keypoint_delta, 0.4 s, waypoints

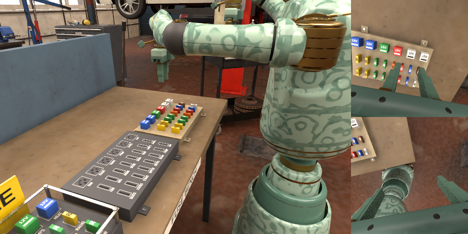R 239 127 1065, 0 100 0, 36 0 93, 110. L -52 262 919, 0 100 -2, 36 1 93, 36. Base. Camera 427, 0 43 90, 100 1 0

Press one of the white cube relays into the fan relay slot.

R500500500 L503504503499499503499500503 B500500500
